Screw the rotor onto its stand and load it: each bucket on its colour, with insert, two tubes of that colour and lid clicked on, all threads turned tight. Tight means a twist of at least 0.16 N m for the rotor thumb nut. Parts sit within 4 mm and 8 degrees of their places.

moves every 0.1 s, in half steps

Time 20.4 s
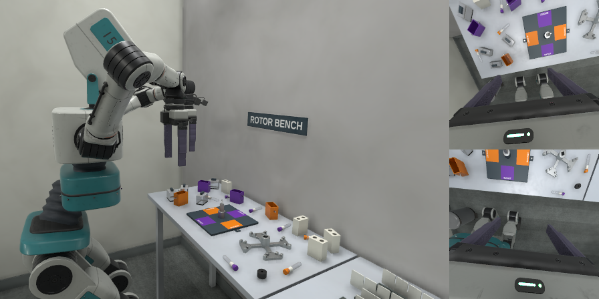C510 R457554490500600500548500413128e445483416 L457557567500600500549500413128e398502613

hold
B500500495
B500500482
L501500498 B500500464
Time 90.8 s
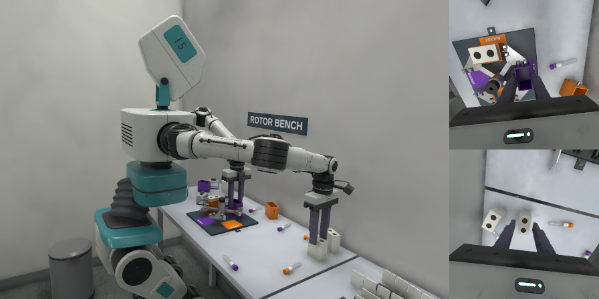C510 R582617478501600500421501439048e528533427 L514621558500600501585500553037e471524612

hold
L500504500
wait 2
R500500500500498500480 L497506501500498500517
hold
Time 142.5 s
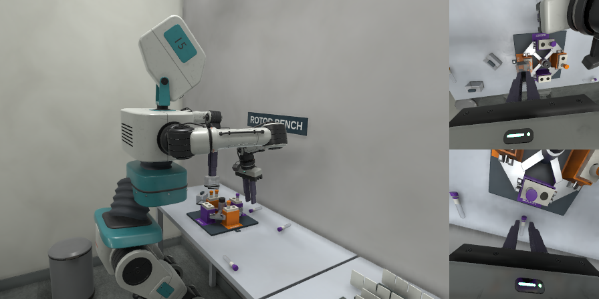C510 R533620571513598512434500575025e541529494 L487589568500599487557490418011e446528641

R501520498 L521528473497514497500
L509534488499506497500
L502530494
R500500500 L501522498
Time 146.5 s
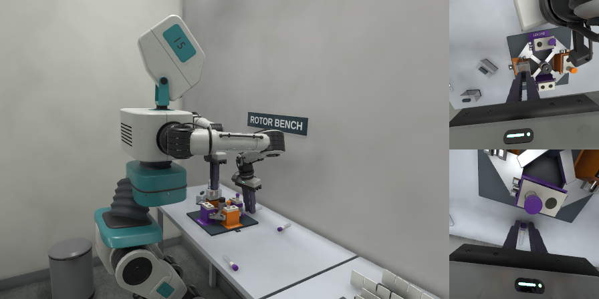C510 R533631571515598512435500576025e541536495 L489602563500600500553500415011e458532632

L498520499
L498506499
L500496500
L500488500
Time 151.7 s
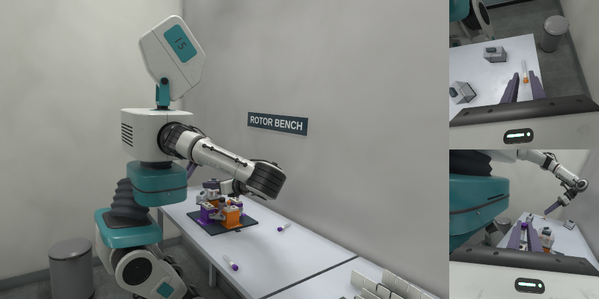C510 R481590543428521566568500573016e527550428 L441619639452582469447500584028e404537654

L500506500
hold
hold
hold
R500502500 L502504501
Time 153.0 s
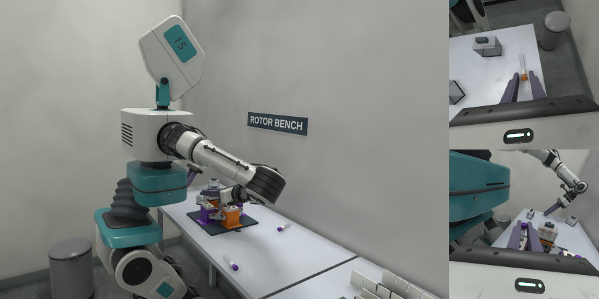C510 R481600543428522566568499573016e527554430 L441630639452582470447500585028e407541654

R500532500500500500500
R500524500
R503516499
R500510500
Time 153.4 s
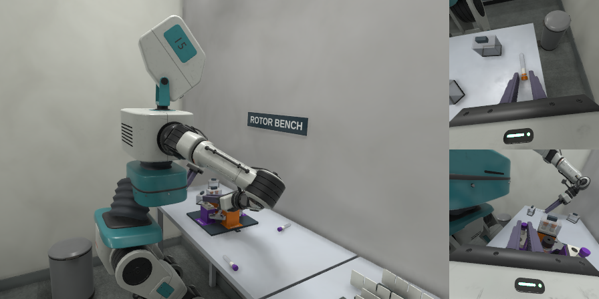C510 R481605543428521566568499573016e527557431 L441630639452582470447500585028e407541654

hold
hold
hold
R503504499498500499510 L500500500498500499485
hold
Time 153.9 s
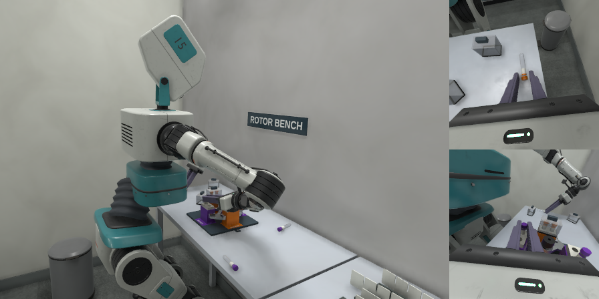C510 R481605543428521566568499574016e527557432 L441630639452582470447500585028e407541654

R500504500
hold
hold
L500500500500500500496
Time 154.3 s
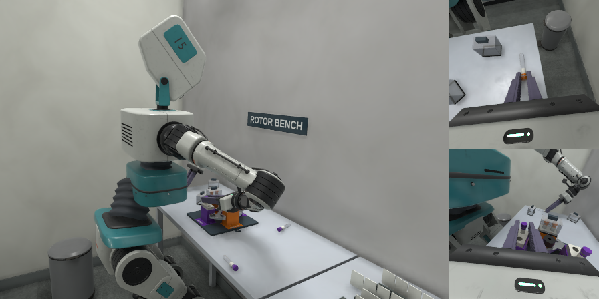C510 R481606543428522566568500573026e527557432 L441630639452582469447501585016e406541654

hold
hold
L500498500
R500496500 L500496500
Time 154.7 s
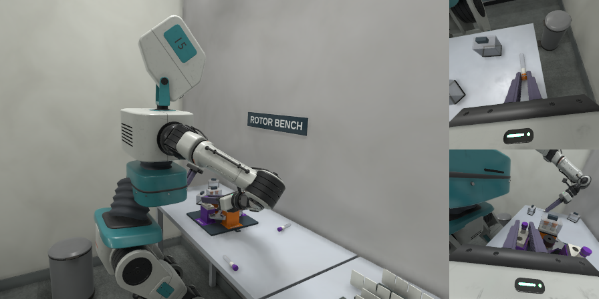C510 R481606543428522566568500573026e527557432 L441630639452582469447501585015e406541654

R501484498 L500486500
R501466498 L500472500
R504456489499502497500 L505456493499504497500
R510456472495502496500 L510440485492508497500
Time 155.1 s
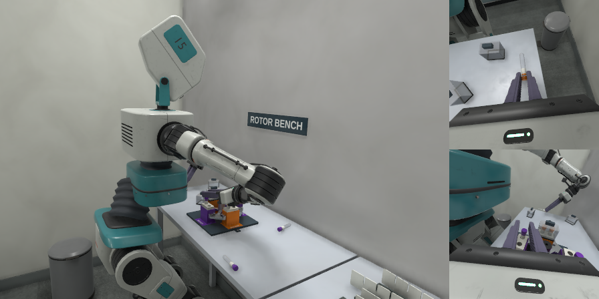C510 R482598541429523567569499573026e526553429 L442622638453583470449502586015e404538654

R517472449490504492500 L521434467483518494500
R523496425485506490500 L538436444473532488500e523482500
R530514409481508487500 L551444425465542480500e539486499
R533526399478508485500 L561452412458548476500
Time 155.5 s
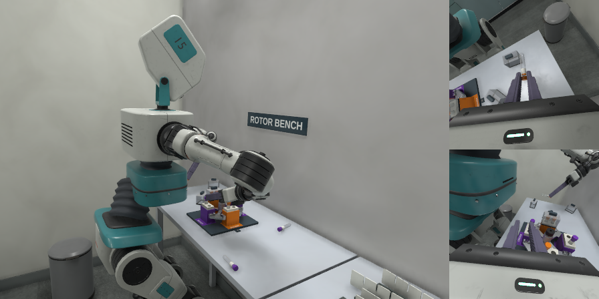C510 R488598524436538567573502569026e516541415 L451609624453581464474527593015e409535654

R533530395478510485500 L563456404454550474500
R533532395478510483500 L566456403453550472500
R533532395478508483500 L566456403454550468500
R535532394478510485500e428460471 L566458403453550466500
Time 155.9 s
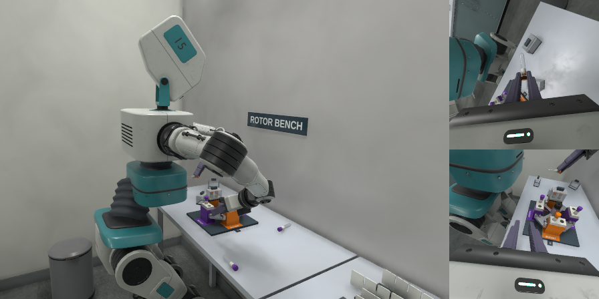C510 R495605500447556563578504562026e499529404 L466598603455577454520558579015e422536652

R535532394478510485500 L566458403453550466500
R537532394478510483500 L566456403456548464500
R537532394478512483500 L566456403456546462500e566506471
R535532394480512484500 L565458405455546460500
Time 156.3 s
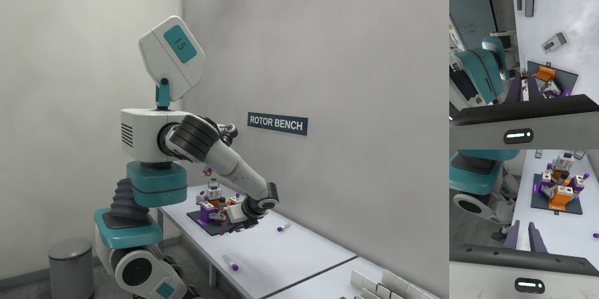C510 R503612476461572558584503554026e484520400 L480589581457572446562568540015e438539646

R533532399482510485500 L565456405456544458500
R531532411481510487500 L566456403456544458500
R523530432485508488500 L566456403457544456500
R514524456492504493500e490500498 L566458403457542454500
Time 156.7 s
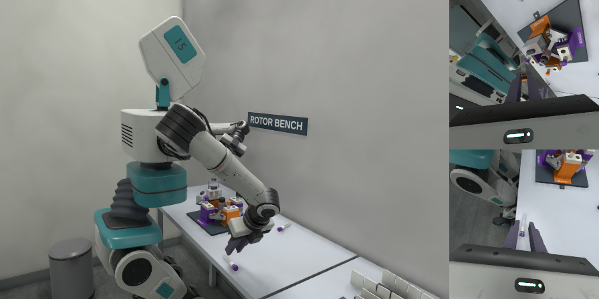C510 R509619459472581551588500548026e477515400 L495579559458566437587548493015e453542635

R508518477495502496500 L565460405458538452500
R505512491 L564464408460538451500
L557482421465532457500
L545510436472524466500
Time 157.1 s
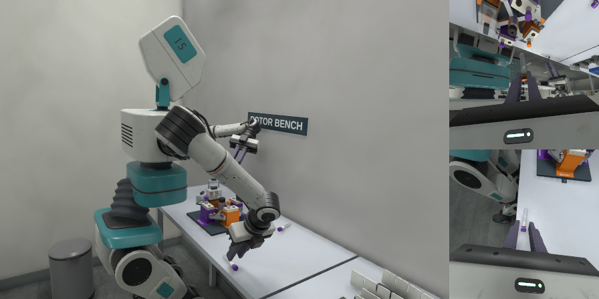C510 R510621457473582550588500547026e476516399 L508573540461560430591511459015e466545620

L531542458481516476500
L517570478490508486500
L507576492
L501562498501502498500
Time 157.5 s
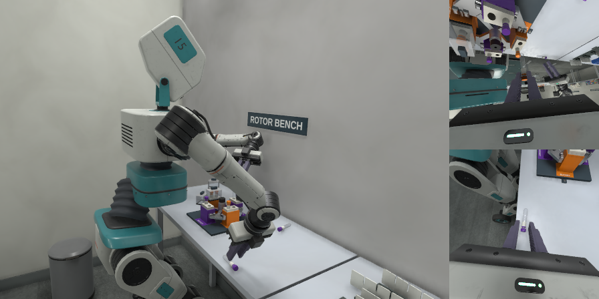C510 R510621457473582550588500547026e476516399 L511587535462558428589500454015e468553614

L500540500
L500520500
L500506500
hold
hold
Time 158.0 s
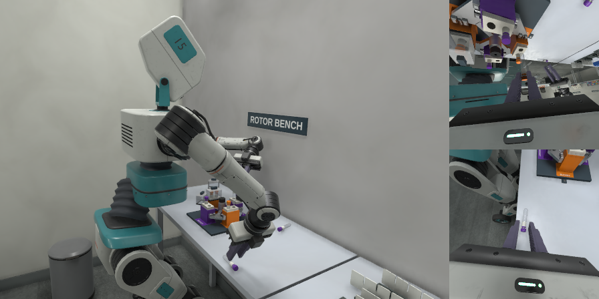C510 R510621457473582550588500547026e476516399 L511591535462559429588500453015e468556613

R500504500 L499502502
R500510500 L499504502
R500524500 L500510500
R502534501 L500516500
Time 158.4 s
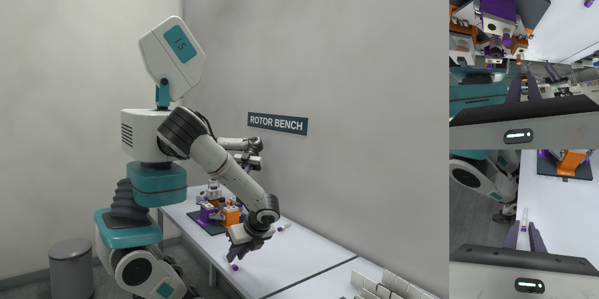C510 R510623457473582550588500547026e478517399 L511592536462559429588500453015e468556613

R502536501 L500522500
R502530501 L500528500
R500520500 L500536500
L500540500
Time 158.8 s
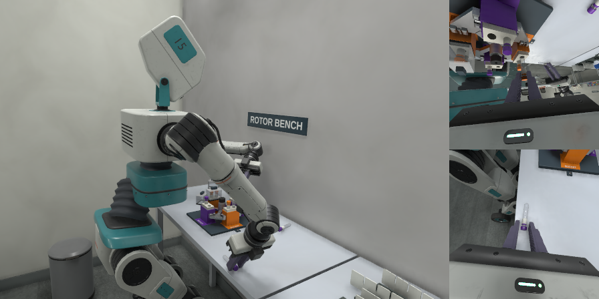C510 R510630457473582550588500547026e483520400 L511599536462559429588500453015e467559612

R500502500 L500540500498498499500e497512497
Re496502499 L500536500
L499528502500500500500
L500518500
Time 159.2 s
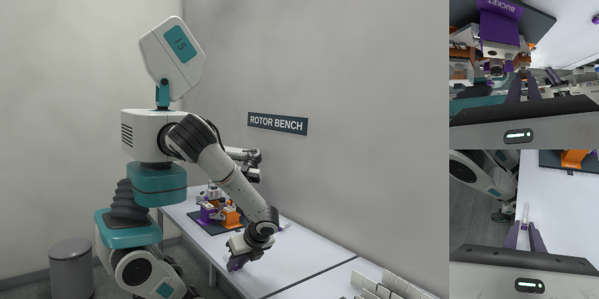C510 R510630457473582550588500547026e482520399 L511606536462558428589500453015e467562612

L500508500
L500504500
hold
hold
R500500500500500500487 L500504500502500501512
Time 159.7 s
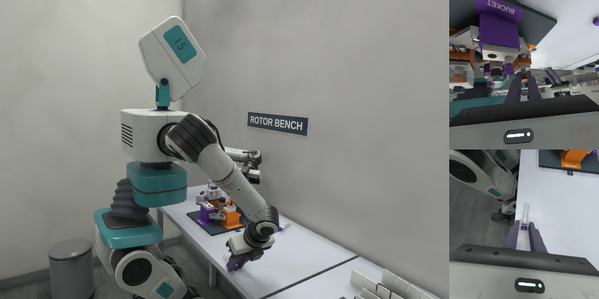C510 R510630457473582550588500547026e482520399 L511607535462558428588500453015e467562611

hold
hold
hold
L500504500
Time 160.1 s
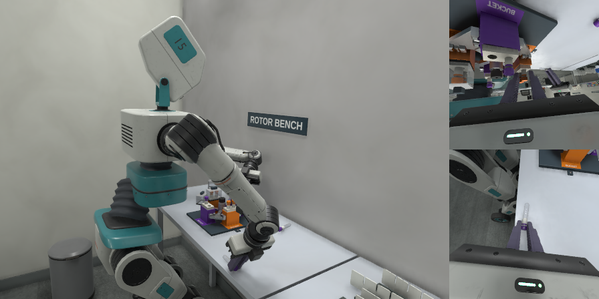C510 R510630457473582550588500547016e482520399 L511608536462558428588500453027e467563611

hold
R500500500500500500496
hold
L500498500
R500496500 L500494500
R500488500500498500500 L500482500
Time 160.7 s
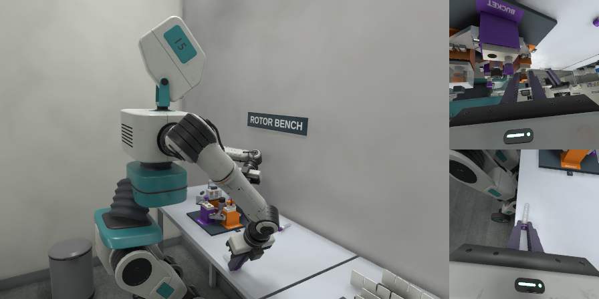C510 R510629457473582550588500547016e482520399 L511607536462558428588500453027e467562611

R499478502501496498500 L499462502
R496468511504488495500 L495446509503500499500
R493460525510472489500 L486436520508498496500
R487460540516454480500 L475446540517498494500
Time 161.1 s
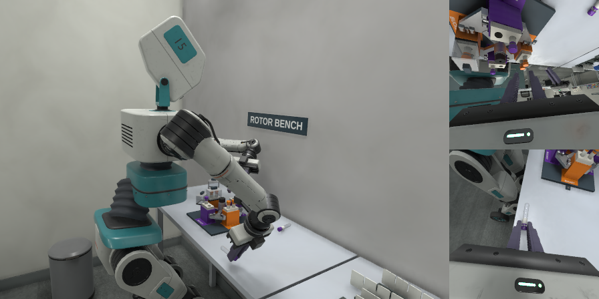C510 R509622461471582550579491561016e479518399 L509595539464563431589500454027e466557616

R482462555522438474500 L459468564528498489500
R480466565528428470500e508524495 L446490582535496485500
R478466571533424469500 L439504595540496485500
R478468571535424468500 L436510602542496484500
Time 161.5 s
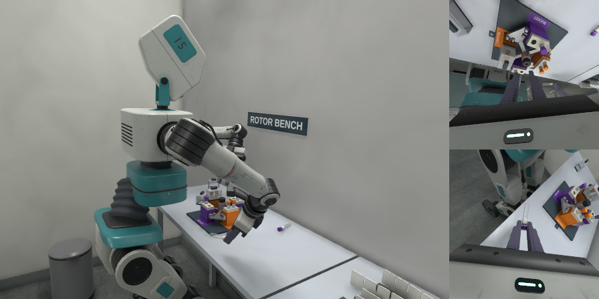C510 R504614475462579548531461587016e482522399 L497593558475583450591502458027e455547633

R479468569537424469500 L435512606542496484500
R478468571540424468500 L433512605542494484500
R478468571542426468500 L433510605543494482500
R478466571543426469500 L438512603540496483500e423464540
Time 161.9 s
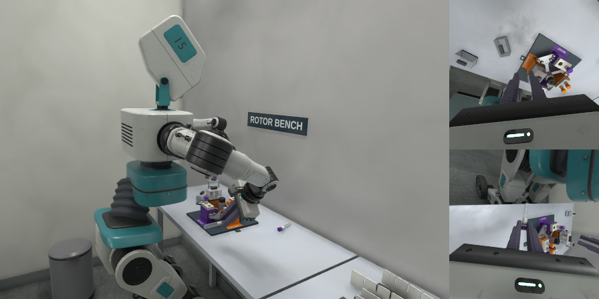C510 R499607491453575547469436571016e491528401 L483595581490597479593501463027e437539646

R478466571545426470500 L444520594538496484500
R479468569547428471500 L454534577530496488500
R479468569549430471500 L470550553521496491500
R478466571551432472500 L483556530512498496500
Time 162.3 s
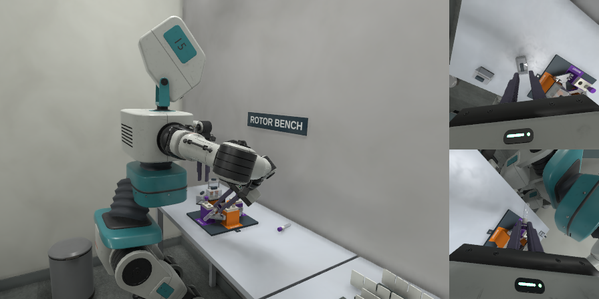C510 R494600506444570544428433515016e506534407 L474604596500600498594499466027e423538652

R480466571553432473500 L491550512506500500500
R481468570555434473500 L499534504
R479468569557434474500e565512556 L499518502
R479468569559436473500e560510563 L500506500
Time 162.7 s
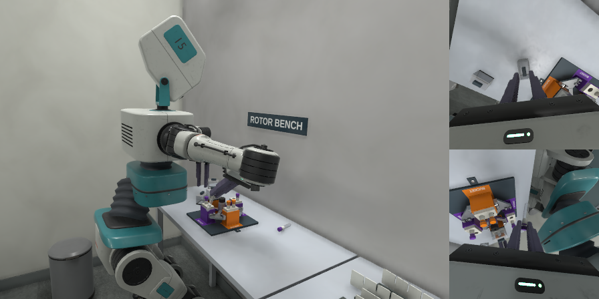C510 R490592522436565541425456451016e521538419 L473610597500600500594500466027e422541652

R479470567560438475500e555514565
R481480561554444480500e548518565
R485492552547456483500 L500500500
R489506536535470487500
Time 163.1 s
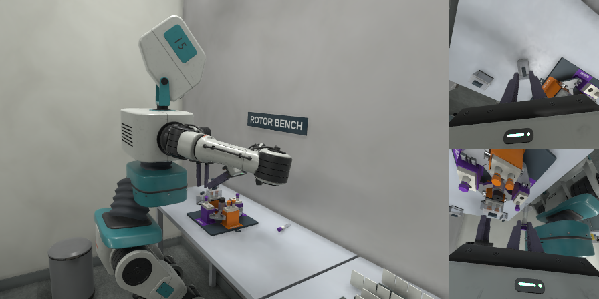C510 R486589535429559538448493415016e532542433 L473610597500600500594500466027e422541652

R493518519520482492500
R497520508510492497500
R499512502503498499500
R502506501
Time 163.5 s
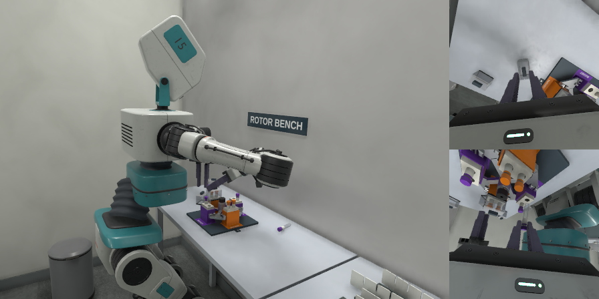C510 R485592537428559538453500412016e533545436 L473611597500600500594500466027e422541652

hold
hold
hold
L500504500
R500504500 L500510500
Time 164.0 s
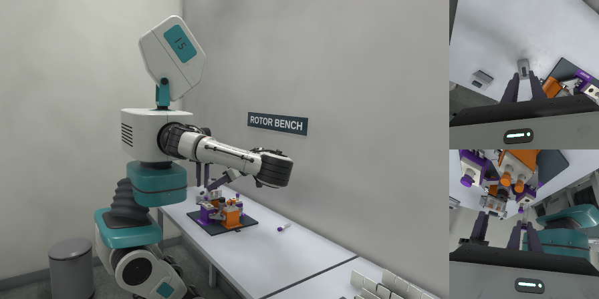C510 R485592537429559538453500412016e533545436 L473611597500600500594500466027e422541652

R500510500501500498500 L500522500501498498500
R501516498 L500534500
R501520498 L500534500
R502526501 L501530498
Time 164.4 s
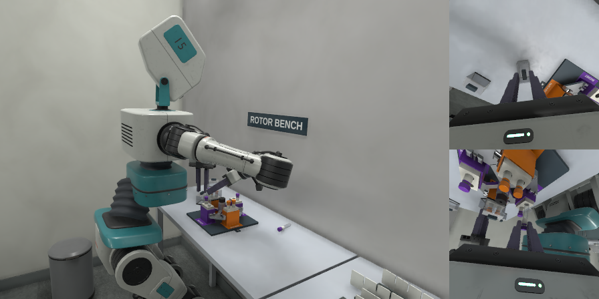C510 R485596536429559538453500412016e533546436 L473617597500600500594500467027e422544651

R500534500 L500520500
R500540500 L500508500
R500540500
R500534500
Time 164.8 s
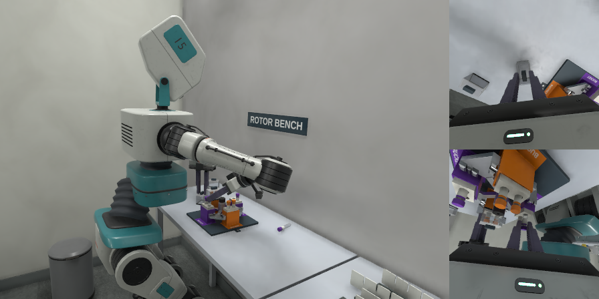C510 R486605536429559538453500412016e533549437 L473620596500600500594500467027e422546651

R500524500 L500500500
R500514500
R500508500
R500504500
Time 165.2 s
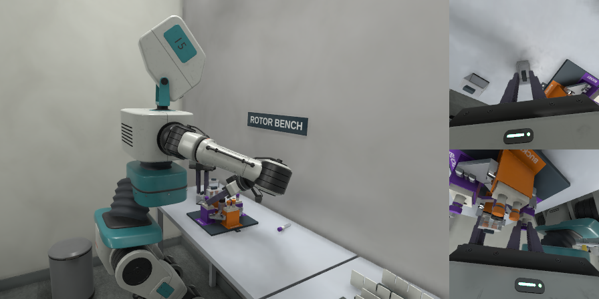C510 R485607537429559538453500412016e533551437 L473620596500600500594500467027e422546651

hold
hold
R500504500501500498510 L500500500500500500480
hold
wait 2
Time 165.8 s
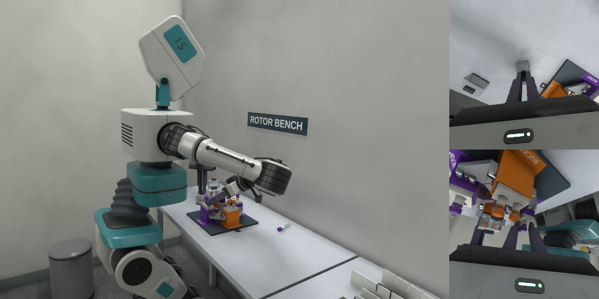C510 R485608537429559539453501412026e533551437 L473620596500600500594500467011e422546651

hold
hold
R503498499
R503496499 L502496501
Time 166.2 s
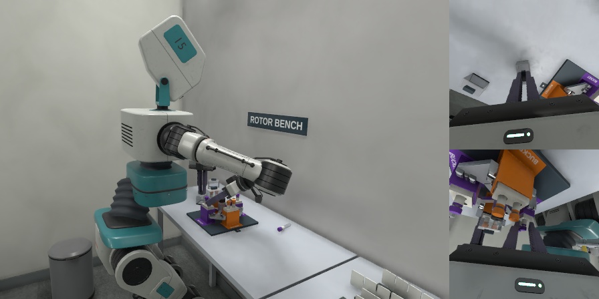C510 R486608536429559539453501412026e533551437 L473620596500600500594500467011e422546651

R506486500498504499500 L501486496500498500500
R515472499494510498500 L501472492500494500500
R534460495489520496500 L503452480499488502500
R558452494482534491500 L507430464497480503500
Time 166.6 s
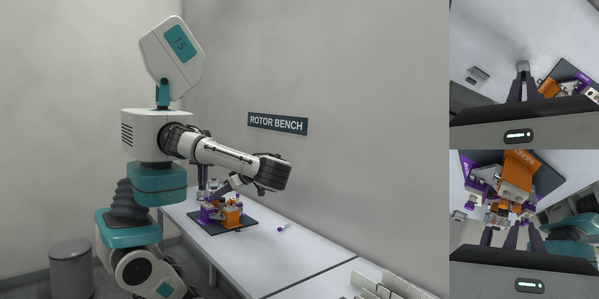C510 R491601536436564543443497418026e532547434 L474611593500600499596500473011e424543651

R579450493477548487500 L512414451497472503500e552458487
R593452490475560487500e472452454 L512406438495466502500
R600460488476566489500e471460457 L514404433494462504500
R600468488481568489500e473474464 L515404431493460506500
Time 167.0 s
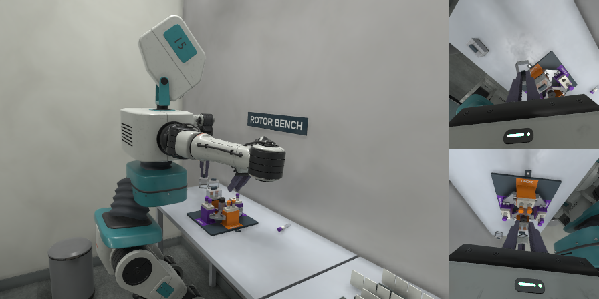C510 R512591534466578553412492454026e526537424 L477590580498600496600502500011e437533647

R600490488485570490500e475486469 L514416426495458507500
R597516487491572490500e476494474 L517436419496460505500
R593540485495572490500 L521466410494460504500
R590558487501572492500 L522500401493460506500
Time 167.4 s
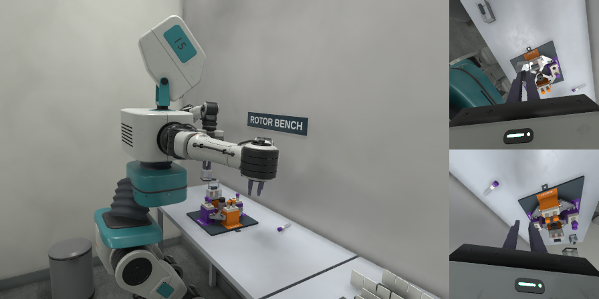C510 R534596530502582557400498507026e521535419 L481579561495600492595507531011e452523636

R588570486505572491500 L521526403495462507500
R587572485510570491500 L519540413496468505500
R580568487512566490500 L517548432497476503500
R571566486514560490500 L512554457497484501500
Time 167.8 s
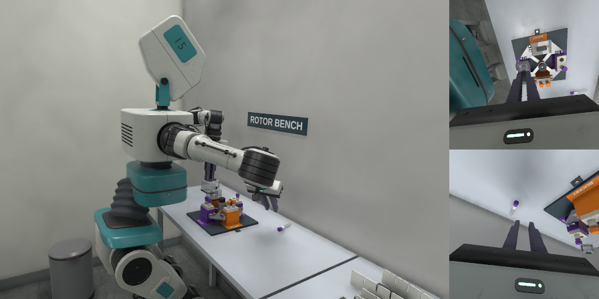C510 R552611527536577553417502555026e521540419 L484588543493599489586512550011e465525623

R557558489514548490500 L506550477498490499500
R539546493511532493500 L501540492
R521532495508518496500 L498526499
R509518499503508499500 L500514500
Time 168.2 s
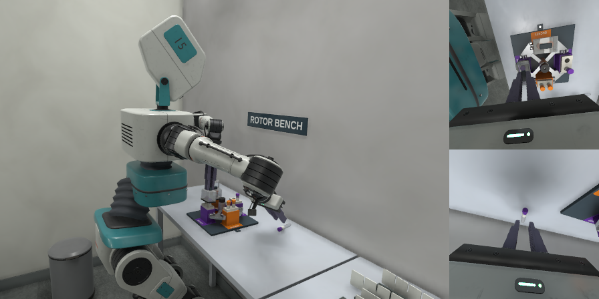C510 R560620526550571549430500572026e523545422 L485596541494599488584512553011e466530621

L500506500
R500502500
hold
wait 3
R500504500 L499504502
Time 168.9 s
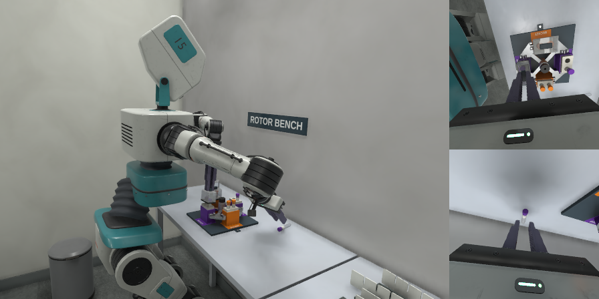C510 R560621526550571548431500572026e524546423 L485596541494599488584512553011e466530621

R500508500 L501510503
R500514500e496514499 L500510500
R501520503e491530497 L500506500
R501524503501498498500e479548492 L500506500
